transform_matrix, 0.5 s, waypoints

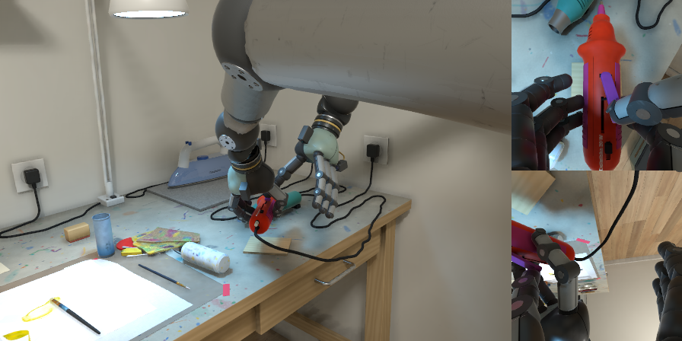R 650 -118 153, 1 63 -78, -100 6 3, 126, tips 0 -75 145, 23 74 147, 0 74 147, -23 74 147. L 741 -110 106, 26 -46 -85, -88 -48 0, 35, tips 0 33 146, 23 -35 147, 0 -20 144, -23 -19 143. Camera 165 460 420, 69 -67 -27, -70 -71 -4
right matrix: -0.072 -0.997 0.014 0.650 -0.774 0.065 0.629 -0.118 -0.629 0.034 -0.777 0.153; gripper: 0.126; thumb: 0.000 -0.075 0.145; index: 0.023 0.074 0.147; middle: 0.000 0.074 0.147; ring: -0.023 0.074 0.147
left matrix: 0.408 -0.876 0.256 0.741 -0.743 -0.482 -0.464 -0.110 0.530 -0.001 -0.848 0.106; gripper: 0.035; thumb: 0.000 0.033 0.146; index: 0.023 -0.035 0.147; middle: 0.000 -0.020 0.144; ring: -0.023 -0.019 0.143

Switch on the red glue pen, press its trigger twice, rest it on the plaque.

right matrix: -0.076 -0.997 0.004 0.646 -0.775 0.062 0.629 -0.149 -0.628 0.045 -0.777 0.183; thumb: 0.000 -0.076 0.145
left matrix: 0.412 -0.874 0.259 0.741 -0.740 -0.486 -0.465 -0.109 0.532 0.000 -0.847 0.107; gripper: 0.020; thumb: 0.000 0.007 0.137; middle: 0.000 -0.001 0.137; ring: -0.023 0.000 0.135
